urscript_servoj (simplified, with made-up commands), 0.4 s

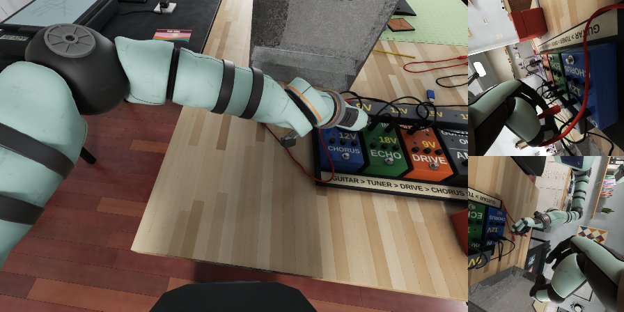R joints 91 113 -73 90 -41 82 23, 499 -422 300, 73 23 -64, -30 96 0, 14, tips 14 21 91, 14 58 92, 5 37 62. L joints 112 14 -94 83 36 -24 17, 518 -262 128, 76 -36 -55, 42 91 -1, 2, tips 14 -28 90, 15 -48 92, 5 -38 53. Torso joints 164. Base. Head -1 44. Camera 192 -5 473, 54 -1 -84, -2 -100 0
right: servoj([1.5811, 1.9782, -1.2694, 1.5762, -0.7227, 1.4307, 0.4097])
right: rq_move(211)
right: set_thumb([0.014, 0.021, 0.091])
right: set_index([0.014, 0.058, 0.092])
right: set_middle([0.005, 0.037, 0.062])
left: servoj([1.9591, 0.2519, -1.6400, 1.4410, 0.6285, -0.4123, 0.2889])
left: rq_move(248)
left: set_thumb([0.014, -0.028, 0.090])
left: set_index([0.015, -0.048, 0.092])
left: set_middle([0.005, -0.038, 0.053])
set_torso([0.164])
set_base([0.000, 0.000, 0.0000])
set_head([-0.0236, 0.7688])

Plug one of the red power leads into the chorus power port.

right: servoj([1.5809, 1.9789, -1.2697, 1.5760, -0.7221, 1.4313, 0.4085])
right: rq_move(210)
right: set_middle([0.005, 0.037, 0.061])
left: servoj([1.8648, 0.2511, -1.6143, 1.4466, 0.5534, -0.4139, 0.2818])
left: rq_move(254)
left: set_thumb([0.015, -0.033, 0.088])
left: set_index([0.017, -0.042, 0.089])
set_base([0.000, 0.000, 0.0003])
